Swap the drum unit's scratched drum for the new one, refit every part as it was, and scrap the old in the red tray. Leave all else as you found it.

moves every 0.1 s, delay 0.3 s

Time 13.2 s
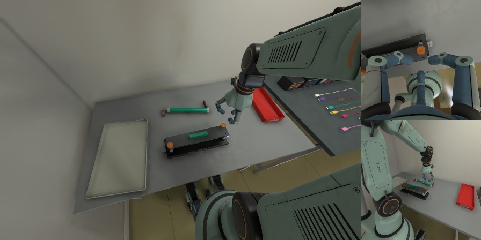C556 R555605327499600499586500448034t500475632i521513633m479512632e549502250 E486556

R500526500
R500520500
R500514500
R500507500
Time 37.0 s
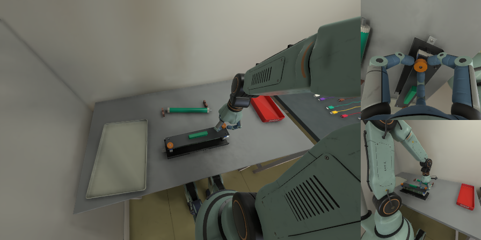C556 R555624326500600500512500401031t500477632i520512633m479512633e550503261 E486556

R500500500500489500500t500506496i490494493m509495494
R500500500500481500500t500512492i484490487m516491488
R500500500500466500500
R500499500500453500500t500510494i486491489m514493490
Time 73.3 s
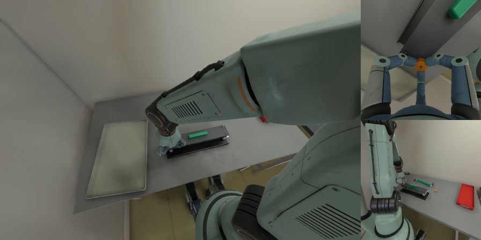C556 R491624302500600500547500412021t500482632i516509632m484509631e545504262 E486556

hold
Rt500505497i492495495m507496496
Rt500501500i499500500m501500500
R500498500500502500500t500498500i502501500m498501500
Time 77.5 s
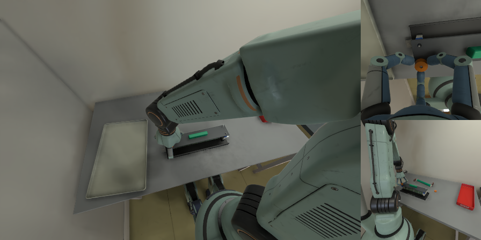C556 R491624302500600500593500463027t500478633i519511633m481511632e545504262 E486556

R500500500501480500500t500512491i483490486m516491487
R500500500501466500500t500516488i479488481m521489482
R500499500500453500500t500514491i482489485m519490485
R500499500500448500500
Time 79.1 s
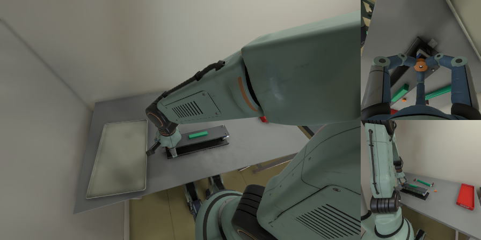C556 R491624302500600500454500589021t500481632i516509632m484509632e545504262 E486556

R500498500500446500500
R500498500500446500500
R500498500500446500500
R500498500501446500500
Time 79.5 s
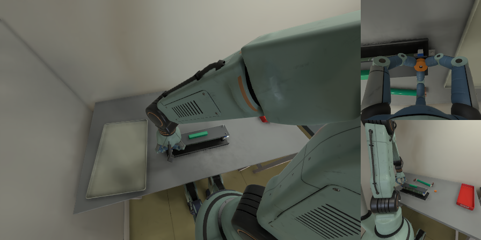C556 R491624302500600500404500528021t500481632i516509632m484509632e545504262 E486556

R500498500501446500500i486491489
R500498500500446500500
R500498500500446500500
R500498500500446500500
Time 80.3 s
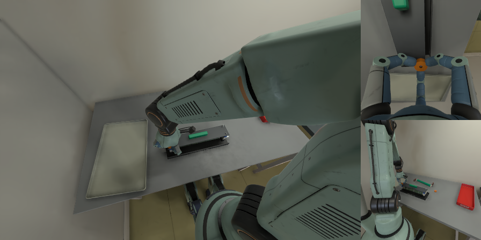C556 R491624302500600500476500403021t500481632i516509632m484509632e545504262 E486556

R500498500500450500500
R500498500501468500500
hold
R500498500500499500500
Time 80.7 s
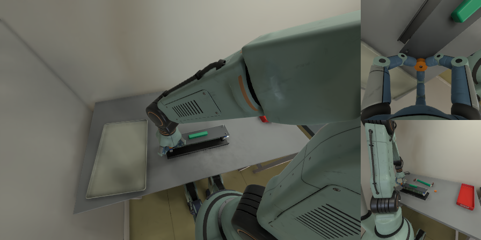C556 R491623302500600500553500415021t500481632i516509632m484509632e545504262 E486556

hold
Rt500507496i490493492m511495492
Rt500502499i496497498m504498498
Rt500499500i501500500m499500500
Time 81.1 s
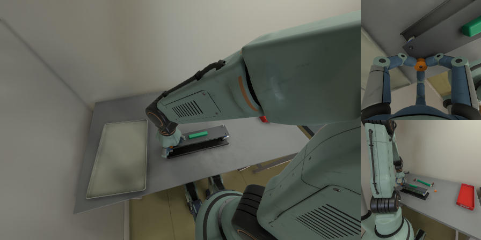C556 R491623302500600500568500427021t500481632i516509632m484509632e545504262 E486556

R500498500500502500500t500497500i503502500m497502500
R500499500500506500500t500496500i503502500m497502500
R500499500500524500500
R500500500500544500500i502501500
R500501500500553500500m499501500
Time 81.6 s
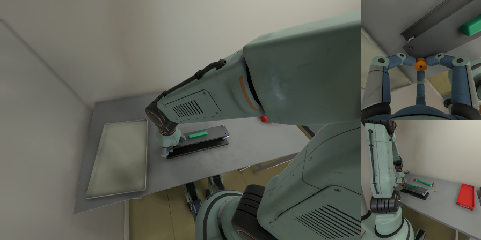C556 R491623302500600500566500425026t500479632i518510633m482510632e545504262 E486556

R500501499499554500500
R500500499499555500500
R500500500500555500500
R500500500500555500500
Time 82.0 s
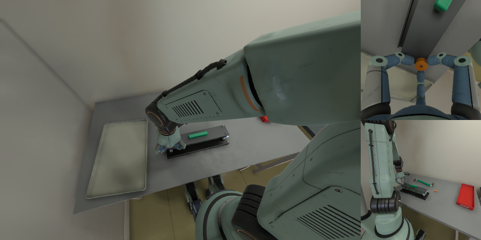C556 R491623302500600500507500400030t500477632i520511633m480511632e545504262 E486556

R500500500499556500500i501500500
R500500500499555500500
R500501500500556500500
R500501500500556499500
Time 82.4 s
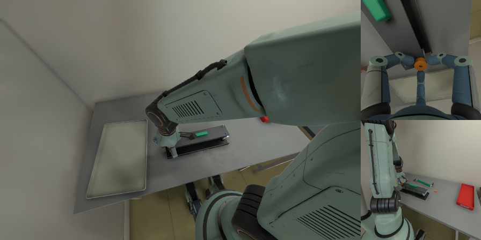C556 R491623302500600500431500427031t500476632i520511633m480512632e545504262 E486556

R500500500499556500500
R500500500500554500500
R500500500500555500500
R500500500500554500500
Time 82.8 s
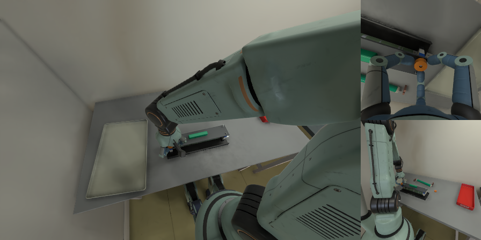C556 R491623302500600500400500503031t500476632i521511633m480512632e545504262 E486556

R500500500499554500500
R500500500499555500500
R500500500500555500500
R500500500500554500500
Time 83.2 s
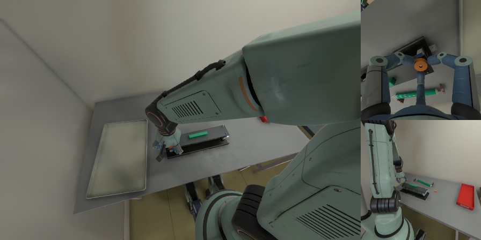C556 R491623302500600500435500576031t500476632i521511633m480512632e545504262 E486556

R500500500500555500500
R500501500500556500500
R500501500500555500500
R500500500500555500500
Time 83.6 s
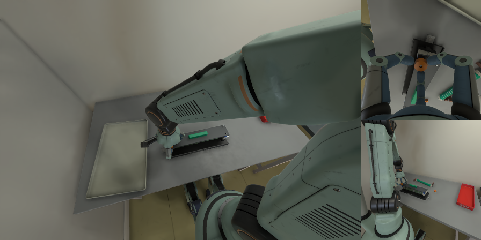C556 R491623302500600500512500599031t500476632i521511633m480512632e545504262 E486556

R500500500500555500500
R500500500500555500500
R500500500500556500500
R500500500500555500500
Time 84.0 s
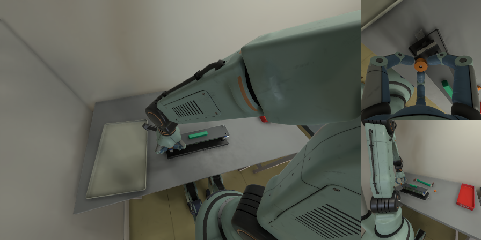C556 R491623302500600500582500558031t500476632i521511633m480512632e545504262 E486556

R500500500500551500500
R500500500500532500500
R500500500500512500500
hold
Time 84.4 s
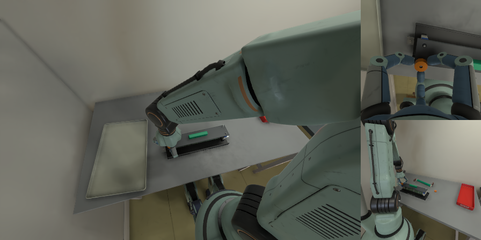C556 R491624302500600500598500479031t500476632i521511633m480512632e545504262 E486556

hold
R500500500500499500500t500505500i495498500m504498500
R500500500500498500500
R500500500500497500500m504498500
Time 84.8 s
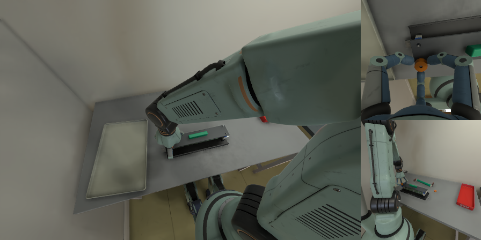C556 R491624302500600500592500460031t500476632i521511633m480512632e545504262 E486556

R500500500500496500500t500504500i499500500m504498500
R500500500500490500500t500506496i490494493m510494494
R500500500500480500500t500513491i481488484m519489485
R500500500500465500500t500512490i481488484m519489484
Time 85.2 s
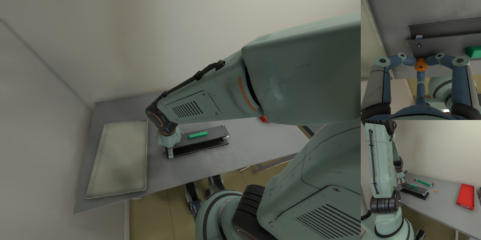C556 R491624302500600500593500463024t500481633i517510633m483510633e545504262 E486556

R500499500500453500500t500509493i486491489m514492489
R500499500500447500500t500509494i486491490
R500498500500445500500t500510493i485491489m515492488
R500498500500445500500i484490488m516492488
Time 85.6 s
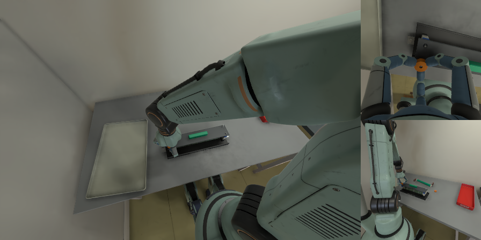C556 R491624302500600500600500502021t500482632i516510632m484509632e545504262 E486556

R500498500500446500500t500511493
R500498500500445500500t500510493i485490489
R500498500500446501500i485491489m515492488
R500498500500445501500
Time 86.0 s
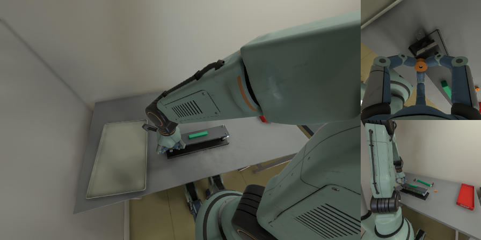C556 R492624302500600500566500575021t500482632i516509632m484509632e545504262 E486556

R500498500501446500500t500509494i486491490m514493489
R500498500501447500500
R500498500500445500500
R500498500500445500500
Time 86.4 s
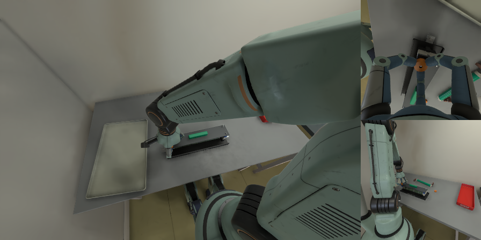C556 R491624302500600500491500600021t500482632i516509632m484509632e545504262 E486556

R500498500500446500500
R500497500500446500500i487491490m514493490
R500499500500445500500i486492490
R500500500500446500500m513492490
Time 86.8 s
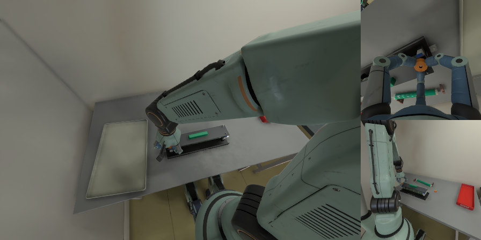C556 R491623302500600500421500561021t500482632i516509632m484509632e545504262 E486556

R500500500500449500500
R500500500500469500500
R500500500500488500500
hold
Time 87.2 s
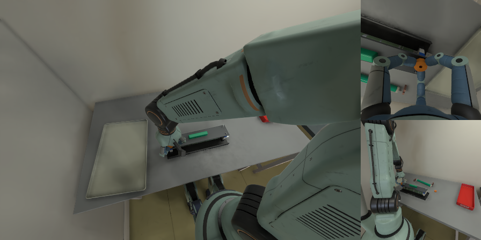C556 R491623302500600500401500484021t500482632i517508632m485509632e545504262 E486556

hold
R500496500
R500491500
R500487500
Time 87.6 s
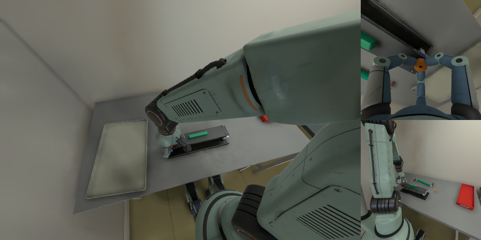C556 R491623302500600500406500466021t500482632i517508632m485509632e545504262 E486556

R500486500
R500491500
hold
Ri485493490m513491490
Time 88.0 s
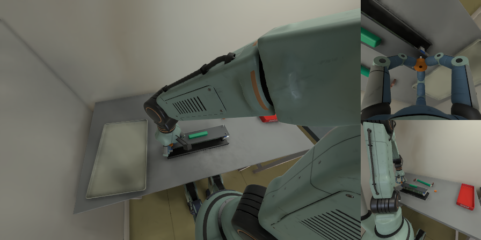C556 R491618302500600500406500466021t500482632i517508632m485509632e547503261 E486556

R500500500
R501499501
R503498508500504500500t500508494i487494491m512492491
R506498517500509500500t500506496i490495494m509494494
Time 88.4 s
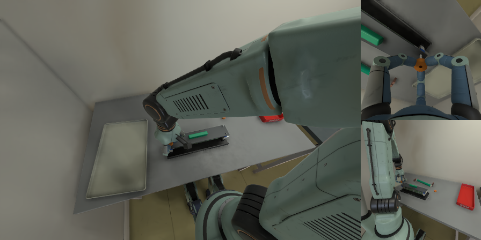C556 R491617302500600500406500466021t500482632i516509632m484509632e548503260 E486556

R510502528500514500500m509494493
R514507538500518500500t500507496m510494493
R515512543501521500500t500508495i488494493m511493492
R515516542501522500500t500510494i487493491m513492490
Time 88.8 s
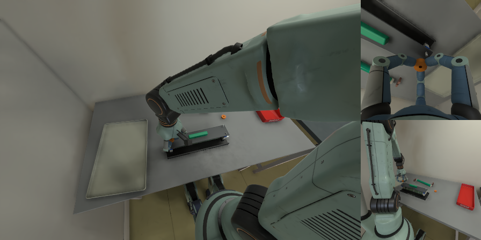C556 R493617307500600500403500475021t500481632i516509632m484509632e547503260 E486556

R515520541501522500500t500511493i485492490m514491489
R515525540501522500500i484492489m515491488
R513531536501522499500
R510533529500521499500
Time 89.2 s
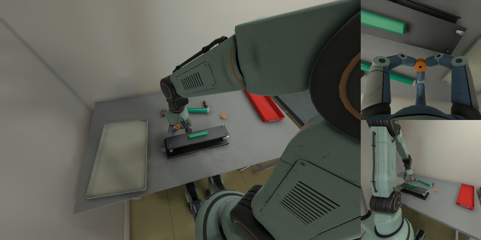C556 R500622325500600499400500506021t500481632i516509632m484509632e542506268 E486556

R507532519500518500500
R504529511501514500500
R502521504501508500500
R500513501501503500500
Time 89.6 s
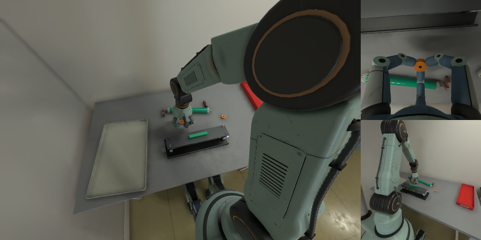C556 R506636339500600499407501538021t500481632i516509632m484509632e537513282 E486556

R500506499t500508495i489494493m511493492
R500502499i490494494m510493493
hold
hold
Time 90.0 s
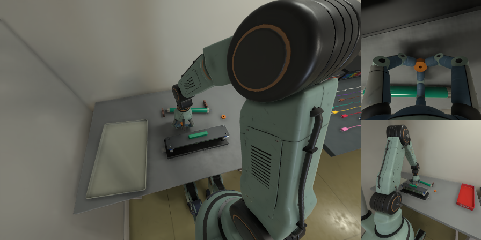C556 R506644341500600500412500547021t500481632i516509632m484509632e534517289 E486556

R499499500t500504498i495497497m505497497
Rt500500499i499500500m501500500
R500499500t500498500i502501500m498501500
Rt500496500i503502500m496502500
Rt500495500i504502499
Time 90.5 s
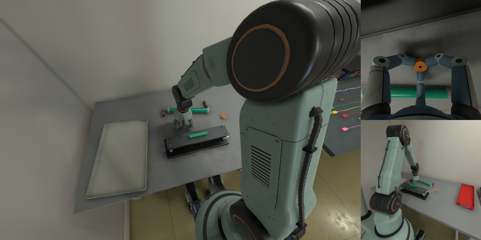C556 R506644341500600500412500547021t500481632i516509632m484509632e534517289 E486556

Rm497502500
Rt500498500i503502500
hold
R500498500t500498501i503502501m497502501
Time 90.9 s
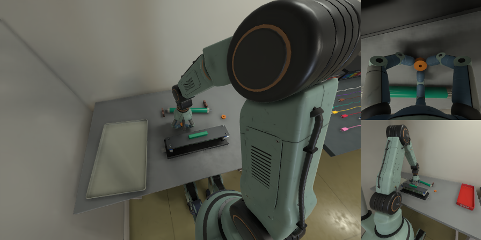C556 R506644341500600500412500547030t500476632i519511632m480510632e534517288 E486556

R500489500
R500479500500502500500m498502500
R502472497500508500500
R504469494500514500500
R506469490499517500500
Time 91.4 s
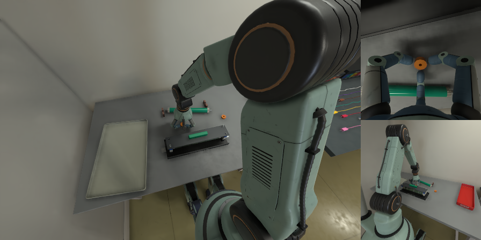C556 R506642341500600500412500547036t500474632i523513632m478512633e535516287 E486556

R509471487499518500500
R512475483500518500500
R514476480500519500500
R515479478499518500500
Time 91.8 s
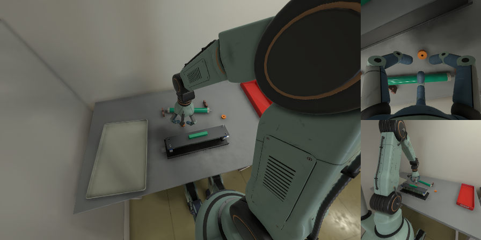C556 R508628338500600500422500562038t500473633i523513633m477513632e539510278 E486556

R516483477499518500500
R517487475500518500500
R517492474500517499500
R517500476499517499500
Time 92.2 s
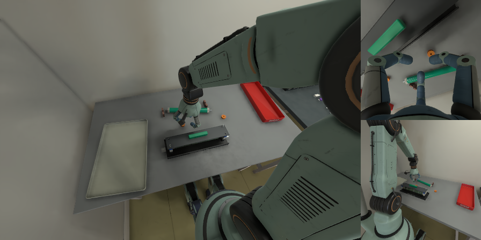C556 R513618330500600500442499581038t500473633i523513633m477514632e546505266 E486556

R514508480499515500500
R508517489499510500500
R503522496500506500500
R500520500
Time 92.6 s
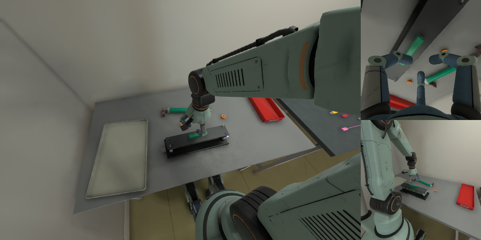C556 R521615319500600501466499594038t500473633i523513633m477514632e551502254 E486556

R499515501
R500508500
R500503500
hold
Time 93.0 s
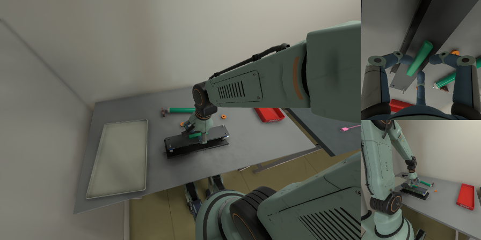C556 R523623316500600500476500597038t500473633i523513633m477514632e551502256 E486556

hold
Rt500506500i496498500m504497500
hold
Ri496498500
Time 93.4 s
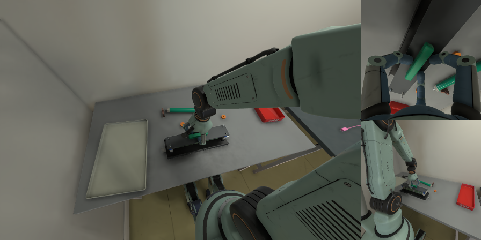C556 R523625316500600500476500597038t500473633i523513633m477514632e550503258 E486556

Rt500498500i496497500m504498500
Ri496497500m504498500
Ri496497500m504498500
Ri495498500m504498500
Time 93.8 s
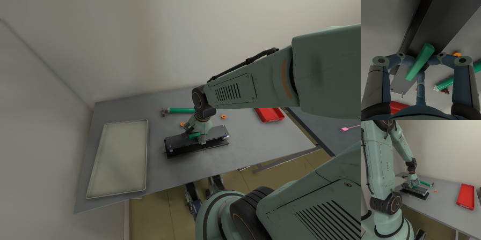C556 R523625316500600500476500597029t500478633i520511633m481511632e550503258 E486556

Ri495498500m504498500
Ri495498500m504498500
Ri495497500m504498500
Ri495497500m504497500
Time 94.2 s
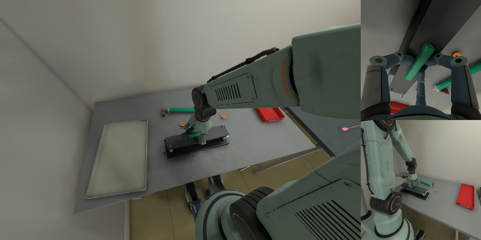C556 R523625316500600500476500597023t500475633i515508633m485509632e550503258 E486556

Ri495497500m504497500
Ri495497500m504497500
Ri495497499m501500500
Rt500506498i497497496m503498497
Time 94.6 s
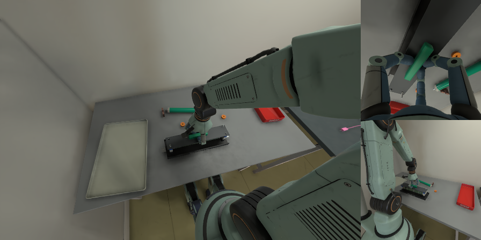C556 R523625316500600500476500597016t500475633i510506633m489506633e550503258 E486556

Rt500511495i491494491m509495492
Rt500515492i486491485m515491486
Rt500515492i485489485m515490487
Rt500515492m515490486
Ri485488486
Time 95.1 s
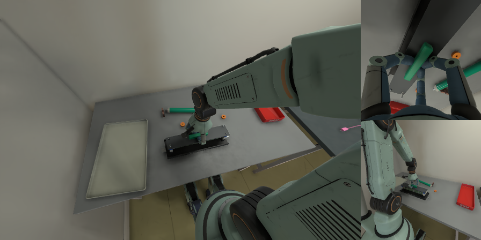C556 R523625316500600500476500597011t500477632i506505632m492505632e550503258 E486556

hold
hold
R500496500
R500492500
R500488500
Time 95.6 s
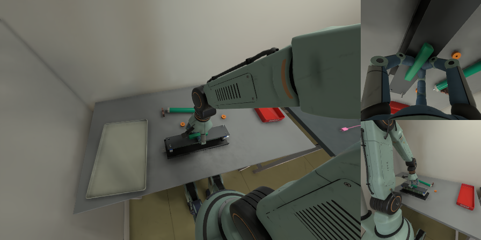C556 R523625316500600500476500597009t500478632i505506632m494506631e550503258 E486556

R500484500
R500483500i486487485m515489486
R500485500
R500492500
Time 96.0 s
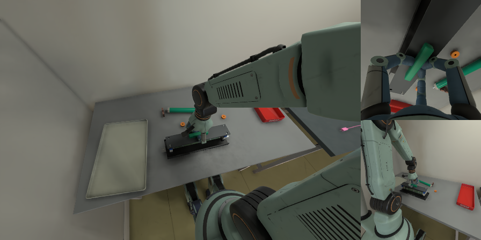C556 R523622316500600501476499597009t500478632i505506632m494506632e551502255 E486556

hold
R500500500
hold
R498499500
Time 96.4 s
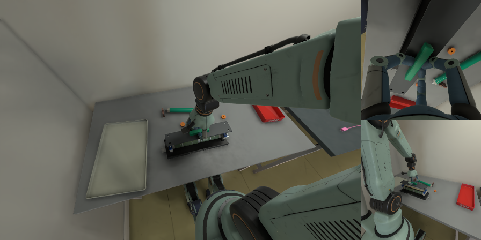C556 R523616316500600501476499597009t500478632i505506632m494506632e552502252 E486556

R489496498499496500500t500515491i487486486
R477493496499491500500
R463494494500486500500i485489485
R453497492500483500500
R448499492500482500500
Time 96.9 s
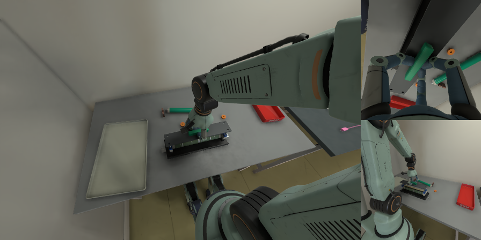C556 R521615316500600500474500596009t500478632i505505632m494506632e552502252 E486556

R446501492500481501500
R447502492500481501500
R445502491500480501500
R446503491499481501500
